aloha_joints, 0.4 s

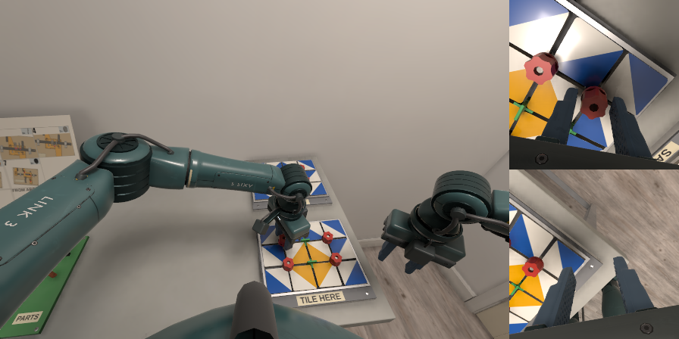R joints 45 76 -61 130 -107 85 83, 323 -300 118, 0 1 -100, -52 -86 -1, 42. L joints 81 -2 -108 77 -95 71 -163, 415 -78 50, -1 0 -100, 90 43 -1, 35. Torso joints 488. Base. Head 0 42. Camera 113 0 572, 74 0 -67, 0 -100 0
[1.408, -0.033, -1.879, 1.347, -1.662, 1.242, -2.845, 0.32, 0.793, 1.325, -1.059, 2.268, -1.862, 1.482, 1.450, 0.38, 0.488, 0.000, 0.000, 0.000, -0.002, 0.741]

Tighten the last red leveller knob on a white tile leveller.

[1.400, -0.031, -1.873, 1.347, -1.672, 1.244, -2.570, 0.32, 0.793, 1.325, -1.059, 2.267, -1.862, 1.482, 1.450, 0.38, 0.488, 0.000, 0.000, 0.000, -0.003, 0.740]
